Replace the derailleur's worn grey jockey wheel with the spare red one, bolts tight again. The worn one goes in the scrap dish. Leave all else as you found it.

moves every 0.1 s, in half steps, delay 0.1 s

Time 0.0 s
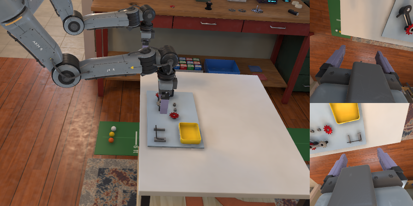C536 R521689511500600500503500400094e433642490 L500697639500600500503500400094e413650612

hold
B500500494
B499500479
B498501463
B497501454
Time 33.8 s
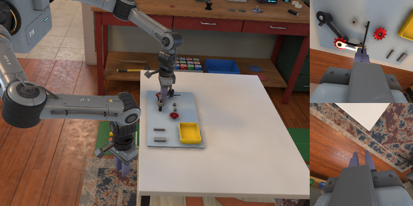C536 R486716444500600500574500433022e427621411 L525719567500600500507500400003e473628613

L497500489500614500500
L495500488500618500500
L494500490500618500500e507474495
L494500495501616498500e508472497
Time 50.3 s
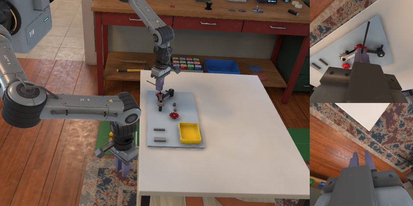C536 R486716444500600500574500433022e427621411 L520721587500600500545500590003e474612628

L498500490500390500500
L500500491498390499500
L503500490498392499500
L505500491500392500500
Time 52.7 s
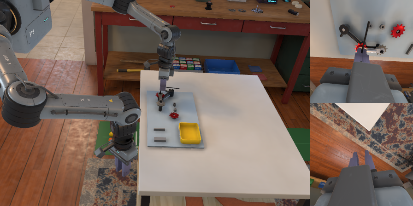C536 R486716444500600500574500433022e427621411 L525719585500600500480500402003e471626628

L496498491500618500500e509474496
L493500492500618500500e508472497
L491500495500618500500e507474499
L490500497500616500500e507476499
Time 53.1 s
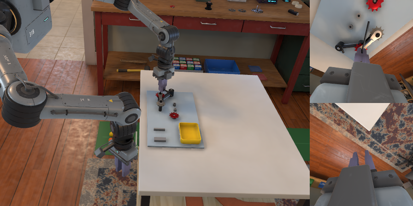C536 R486716444500600500574500433022e427621411 L523719583500600500407500464003e473620627

L492498498500616500500e504474500
L491500500500618500500e504474500
L490500502500618500500
L490500506500616500500
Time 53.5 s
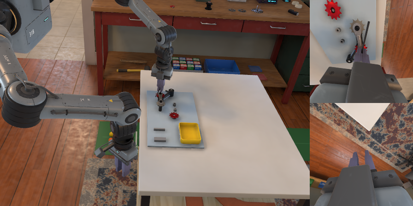C536 R486716444500600500574500433022e427621411 L521719583500600500413500550003e474614627

L494500508500616500500
L495500509500618500500
L496498507500618500500
L499500511500618500500
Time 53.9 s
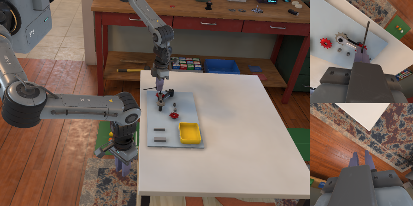C536 R486716444500600500574500433022e427621411 L520719585500600500483500599003e474609627

L502500510500618500500
L503500508500616500500
L505500507500614500500
L507500508500612500500e502486492
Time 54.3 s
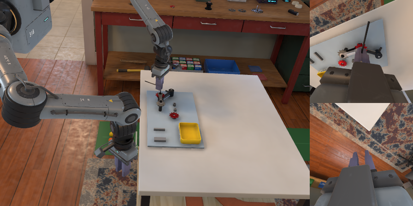C536 R486716444500600500574500433022e427621411 L520719587500600501566500576003e475603624

L508498506500612500500e503498499
L509500505500612500500e500504500
L508500502500612500500e501510503
L509500500500610500500e501506498
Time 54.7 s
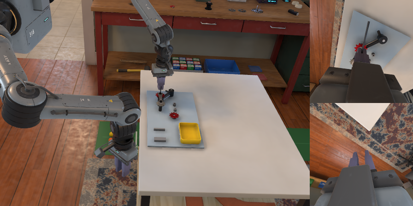C536 R486716444500600500574500433022e427621411 L522719588500600500600500501003e475604624

L506500501500578500500e502502496
L503500499500534500500
Le498506504
L500502500
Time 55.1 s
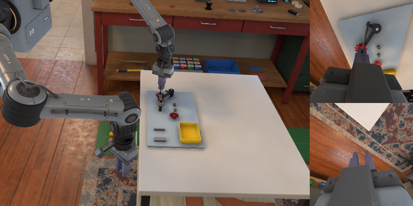C536 R487716444500600500574500433022e427621411 L523719588500600500594500466003e476604624

L500504500500498500500
L501504498500496500500
L500506500500486500500
L497506501500478500500
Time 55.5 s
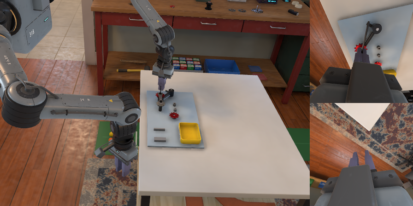C536 R486716444500600500574500433022e427621411 L523720588500600500596500470003e475606624

L497506501500480500500
L499506502
hold
hold
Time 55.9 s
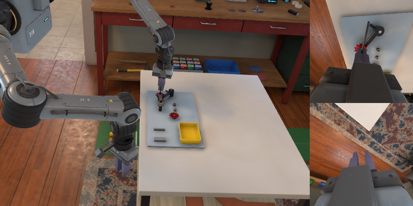C536 R486716444500600500574500433022e427621411 L523721588500600500598500479003e475607625

L496502500500450500500
L491502500500402500500
L490500497500384500500
L491500495500382500500
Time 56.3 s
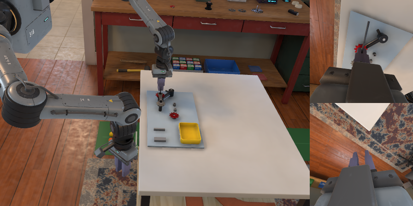C536 R486716444500600500574500433022e427621411 L522721588500600500597500525003e474609627

L492500494500382500500
L493502492500384500500
L496502491497384501500
L497500492497384501500
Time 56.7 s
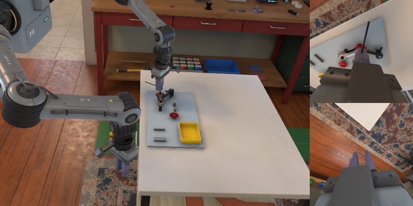C536 R486716444500600500574500433022e427621411 L520721586500600500531500595003e472617630

L498500490500384500500
L501500489500382500500
L505500491500382500500
L506500492500384500500
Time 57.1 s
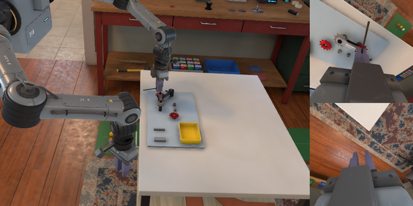C536 R486716444500600500574500433022e427621411 L520721585500600500456500590003e471622630

L508500493500384500500
L509502496498384499500
L510502498498384499500e498510495
L509502500500382500500e502500492
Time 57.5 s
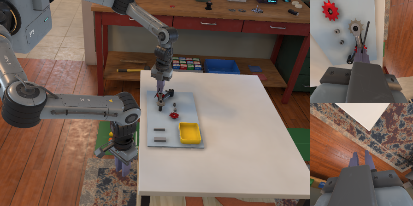C536 R486716444500600500574500433022e427621411 L522721583500600500403500523003e470627628

L511502501500382500500e505500491
L510500503500384500500e503500495
L508500506501384498500e498506499
L507502508501384498500e497504501
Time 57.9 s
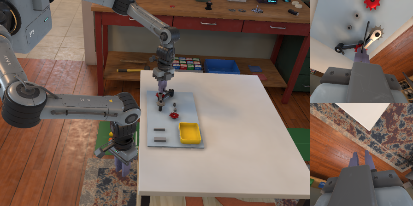C536 R486716444500600500574500433022e427621411 L524721584500600500428500431003e470628627

L504502509500382500500e500504500
L503500511500382500500e501498503
L502500510500384500500e497504505
L500500509500394500500
